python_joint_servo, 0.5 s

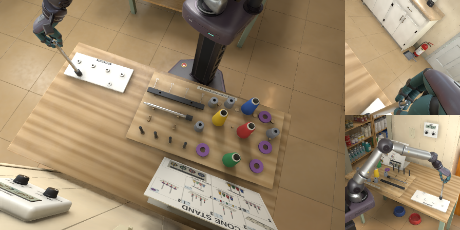R joints 18 42 -10 69 -15 37 36, 657 -304 238, 0 0 -100, 64 -77 -1, 6, tips 14 35 124, 21 59 125, 4 53 124, -13 51 122, -28 53 109. Torso joints 756. Base. Camera 764 361 871, -27 -20 -94, -65 76 2
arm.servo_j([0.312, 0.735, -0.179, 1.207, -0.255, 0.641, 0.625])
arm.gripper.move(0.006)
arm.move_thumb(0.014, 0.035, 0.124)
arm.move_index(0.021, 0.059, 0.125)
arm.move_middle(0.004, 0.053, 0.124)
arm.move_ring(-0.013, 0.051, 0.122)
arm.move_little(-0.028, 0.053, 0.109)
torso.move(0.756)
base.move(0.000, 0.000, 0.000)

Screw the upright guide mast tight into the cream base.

arm.servo_j([0.145, 1.070, -0.493, 0.653, -0.218, 1.439, 1.540])
arm.gripper.move(0.000)
arm.move_thumb(0.015, 0.039, 0.123)
arm.move_index(0.021, 0.056, 0.125)
arm.move_middle(0.005, 0.053, 0.125)
